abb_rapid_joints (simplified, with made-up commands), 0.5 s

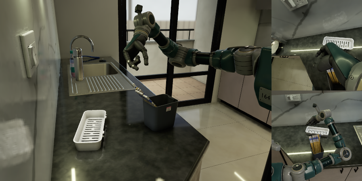R joints 70 69 -37 100 106 -84 67, 508 -228 317, -16 80 -58, 90 -13 -43, 12, tips 15 28 124, 15 67 126, 6 44 74, -10 40 66, -22 39 60. Torso joints 699. Camera 759 453 483, -30 -89 -35, -95 32 1
MoveAbsJ [69.6,68.5,-37.2,99.8,105.9,-84.1,67.0], v10, fine, tool0;
g_MoveTo 12.4;
Set_thumb [15.2,27.9,124.3];
Set_index [15.0,66.6,125.7];
Set_middle [6.2,43.9,74.2];
Set_ring [-10.0,40.3,66.1];
Set_little [-21.6,39.0,59.6];
Set_torso [699.3];

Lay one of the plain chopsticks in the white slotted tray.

MoveAbsJ [74.8,75.2,-52.5,94.8,116.6,-79.9,60.3], v150, fine, tool0;
g_MoveTo 12.2;
Set_thumb [15.3,27.6,124.4];
Set_index [14.7,66.7,125.7];
Set_middle [6.0,43.8,73.8];
Set_ring [-10.1,39.8,65.8];
Set_little [-21.4,39.0,59.6];
